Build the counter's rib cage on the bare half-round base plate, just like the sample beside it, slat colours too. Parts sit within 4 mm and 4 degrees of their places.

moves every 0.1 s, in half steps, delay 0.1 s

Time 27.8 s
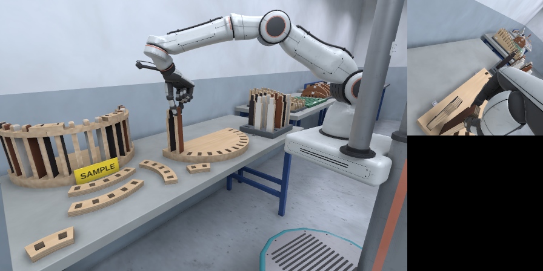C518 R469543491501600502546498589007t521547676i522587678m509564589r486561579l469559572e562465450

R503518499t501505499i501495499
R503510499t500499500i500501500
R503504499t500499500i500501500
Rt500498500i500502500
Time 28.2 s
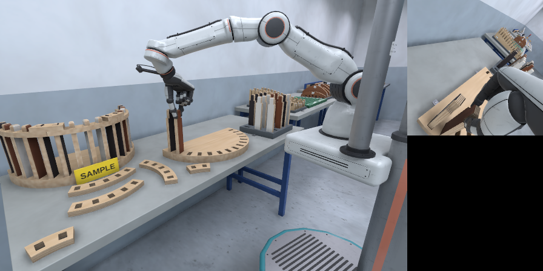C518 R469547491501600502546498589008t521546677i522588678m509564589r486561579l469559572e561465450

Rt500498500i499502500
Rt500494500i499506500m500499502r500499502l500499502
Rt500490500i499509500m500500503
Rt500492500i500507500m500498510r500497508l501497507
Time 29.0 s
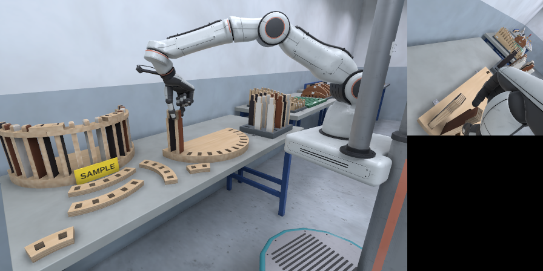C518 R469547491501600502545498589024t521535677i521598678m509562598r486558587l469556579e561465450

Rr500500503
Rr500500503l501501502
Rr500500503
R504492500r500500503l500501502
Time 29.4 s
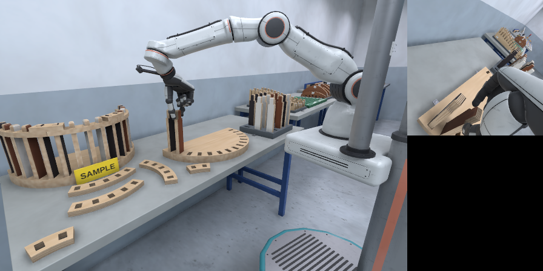C518 R469547491501600502545498589024t521535677i522598678m509562605r486558591l470554582e561465450

R504478500r500499502
R504458500
R504438501m499500501
R509434504500498500500
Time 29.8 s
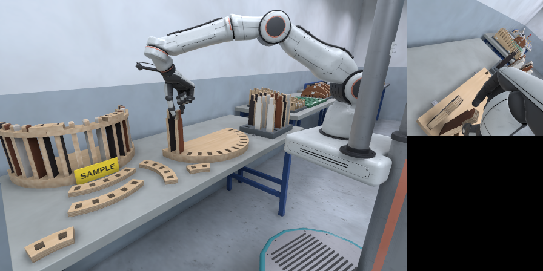C518 R469543491500600502546498589024t521535677i522598678m509562605r486557594l469555584e562464449

R524450511501494498500
R543470523501490498500
R561488531500484500500
R575496539499480502500
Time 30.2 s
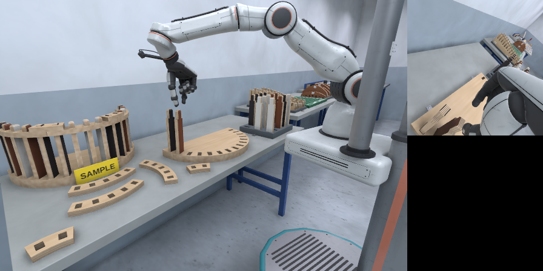C518 R474532494501600502542498591024t521535677i522598678m509561605r486557594l470555584e567457450

R586500545499480502500
R592500550500478500500
R594500550502476501500
R594500550502476501500
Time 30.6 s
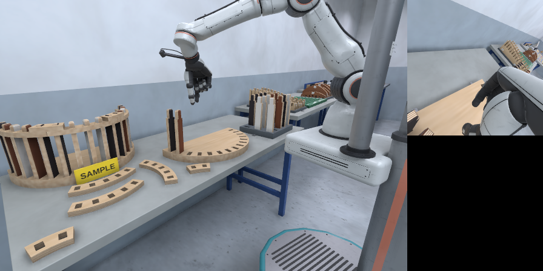C518 R491532504500600501526499597024t521535677i522598678m509561605r486557594l470555584e587440452

R594500550501478498500
R596500551501478498500
R594500552502476501500
R594498552502476501500
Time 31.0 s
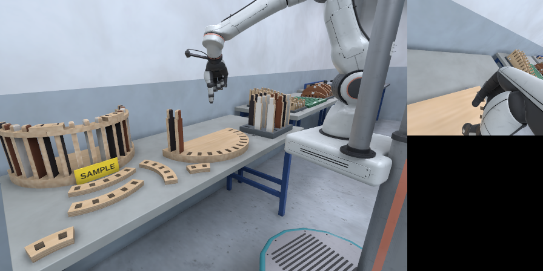C518 R511532515500600501507499600024t521535677i522598678m509561605r486557594l470555584e607430452

R594500552503478499500
R594500552503476499500
R592500552500476500500
R592498552500478500500
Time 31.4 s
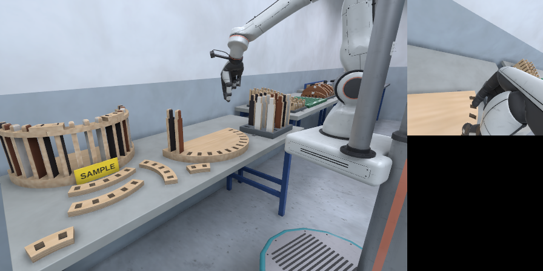C518 R531533527500600501488499599024t521535677i522598678m509561605r486557594l470555584e625426449

R592498552503478499500
R590500551503478499500
R585500547502478501500
R576500542502480501500
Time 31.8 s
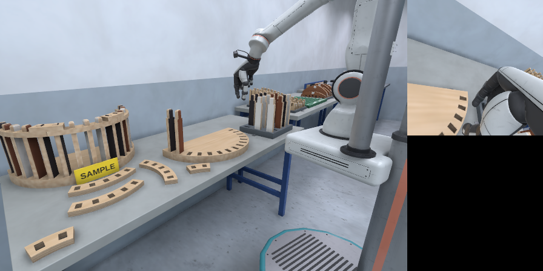C518 R552533539500600500470500595024t521535677i522598678m509561605r486557594l470555584e636425443

R567498538503482499500
R561498536501484498500
R558498533501486498500
R558500533503486499500
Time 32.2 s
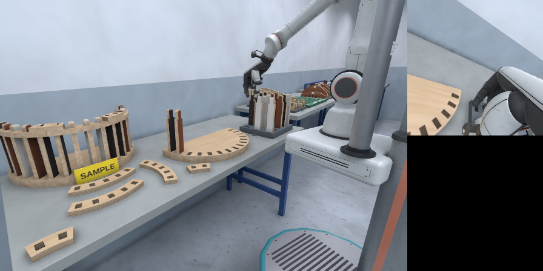C518 R567533547499600500456500590024t521535677i522598678m509561605r486557594l470555584e637425440

R558500533502484501500
R556500532500484500500
R558498534501484498500
R561500536501484498500
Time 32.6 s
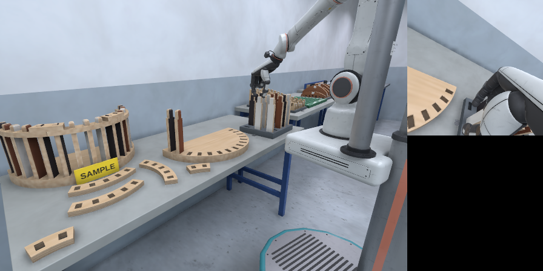C518 R580533555499600500446499584024t521535677i522598678m509561605r486557594l470555584e636425441

R567500538500482500500
R568500541502480501500
R566500540503482499500
R556500532501486498500
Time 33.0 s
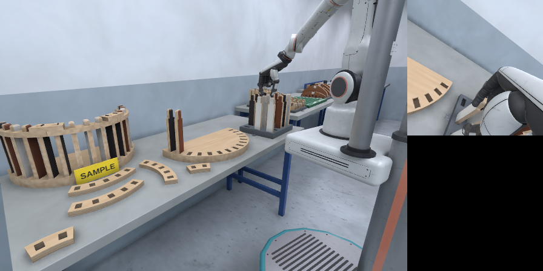C518 R594534563499600500435499576024t521535677i522598678m509561605r486557594l470555584e635425448

R539500521501490498500
R522500510501494498500
R507500503
hold
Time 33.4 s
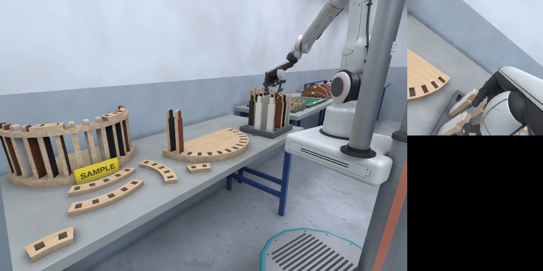C518 R603534568499600500429499570024t521535677i522598678m509561605r486557594l470555584e635426454

hold
R501498498
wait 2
R499500497
hold
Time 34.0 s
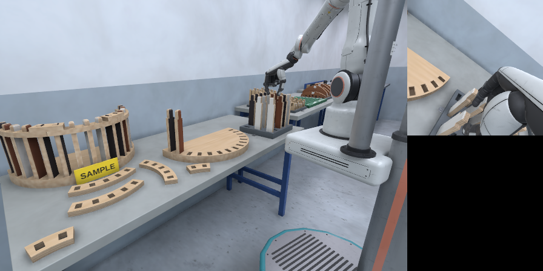C518 R603534569500600500429500571024t521535677i522598678m509561605r486557594l470555584e635426454

hold
R501500498t500501500
R500512500t501503500i500498500
R501526503t501511498i501489498m500500497r500501498l501501498
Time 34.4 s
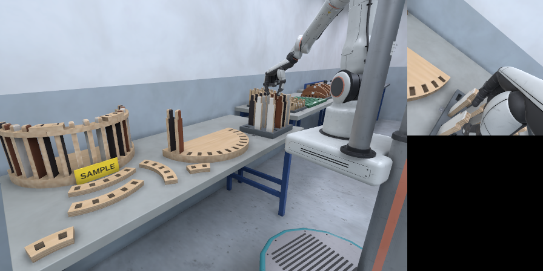C518 R603534568500600501429500571023t521535677i522598678m509561605r486557594l470555584e635425454

R501538503t500502500i500498500m500501500r499500500l501500500
R502542501t500508498i500491498m500500498r500500498l500500498
R501538498500500500500t500498501i499502501m500500502r500500501l500500501
R501528498t500504501i500495501l500500501
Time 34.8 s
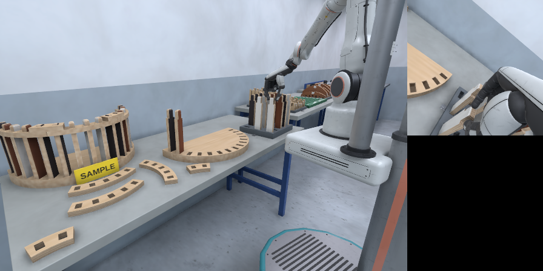C518 R603543569500600500429500570012t522543675i522591677m509561603r486557592l470556583e635426458

R501514498t500498501i500501501
Rt501512497i502487496m500501498r500500498l501500498
Rt500502500i500497500m500501500r500500501l501500500
Rt499499501i499501501r500500501
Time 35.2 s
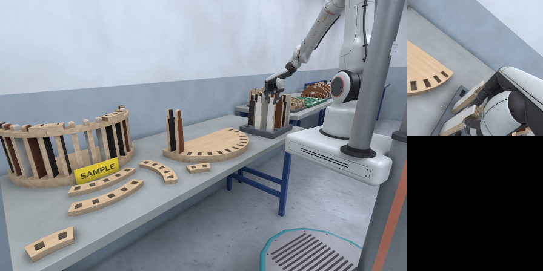C518 R603546569500600500429500570008t522546676i523587677m509562604r486557593l470556583e635427461

Rt500507498i500494498m500500499r500500499l500501500
Rt501518494i502482494m500500495r500500496l500500497
Rt503529490i505473490r500500496l501500496
Ri504474491m500500495r500500496l501501496
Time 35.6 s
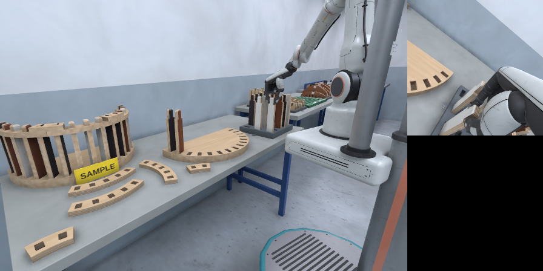C518 R603546569500600500429500570006t522547676i522586677m509562601r486557591l470556582e635427460

R501496498m500500496r500500496l501501496
R501482498m500500496r500500496
R501464498m500500496r500501496l500501497
R500444496m500500496r500501496l500501497
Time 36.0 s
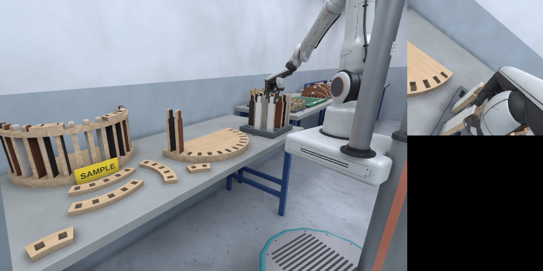C518 R603544569500600500429500570006t521547676i522586677m509563596r486557586l470557577e635426460

R496432492m500500496r499501496l500501497
R484442485500504500500m500500496r499501496l500501497
R467464473498510499500
R445482458498514499500m500501497r500502498l500501498
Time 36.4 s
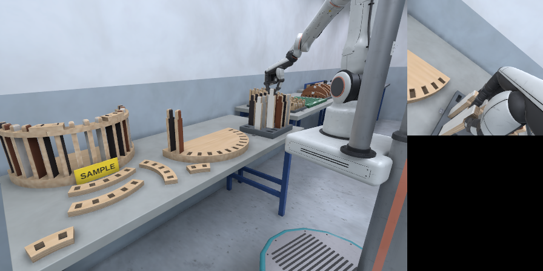C518 R601531567500600501431499572006t521547676i522586677m509563591r486558581l469559573e635425452

R432496449500516500500
R429500445500518500500
R430500448499518502500r499502499
R435500452499518502500
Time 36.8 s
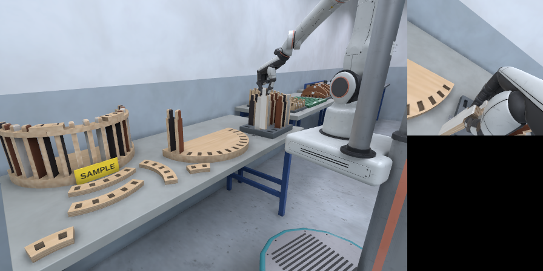C518 R586530556501600501441500581006t521547676i522586677m509564589r486560580l469559572e636425441

R440500454497516501500
R442500457497514501500
R443500457497516501500
R442500455497516501500
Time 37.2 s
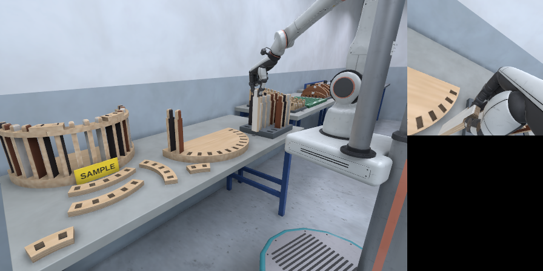C518 R572530546500600500451500587006t521547676i522586677m509564589r485561579l469559572e639425436

R442500455499516502500
R435500452499518502500
R429500450499518502500
R424500446498520499500
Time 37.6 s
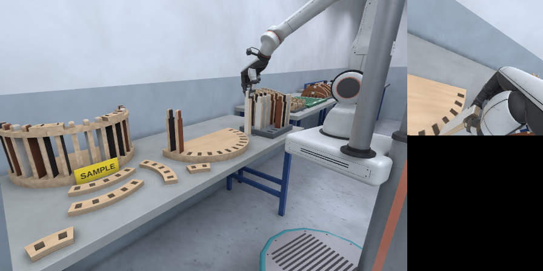C518 R557531535500600500463500593006t521547676i522586677m509564589r485561579l469559572e641425436

R419500442498522499500
R416500439497522501500
R418500439497522501500
R419500442498522499500
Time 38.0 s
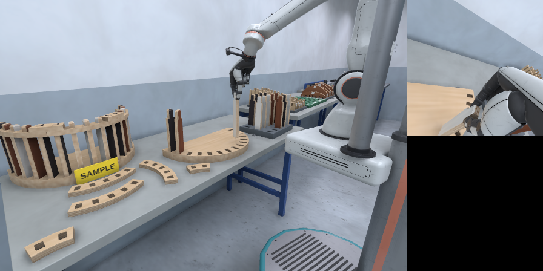C518 R539531522500600501479499598006t521547676i522586677m509564589r485561579l469559572e636425443

R417502441497520501500
R417502441497520501500
R418500439497520501500
R418498439498520499500
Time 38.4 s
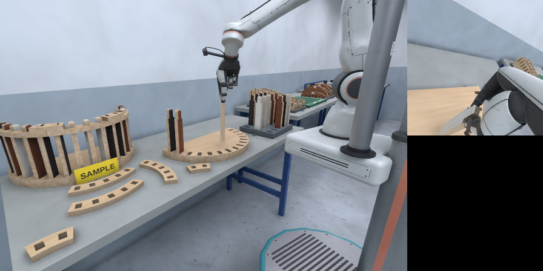C518 R520531509500600501496499600006t521547676i522586677m509564589r485561579l469559572e622426448

R419500442496522499500
R417500441496522500500
R419500442497520501500
R424498446497518501500
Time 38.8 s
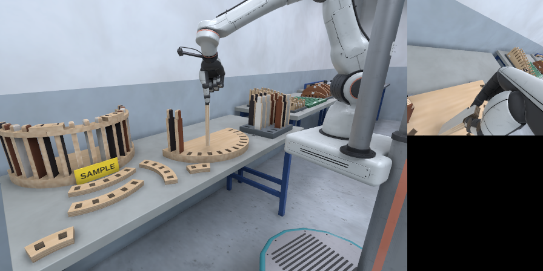C518 R501531495500600500513499599006t521547676i522586677m509564589r485561579l469559572e603431448

R433498451497516501500
R451498465497512501500
R470498478499508502500
R485498488
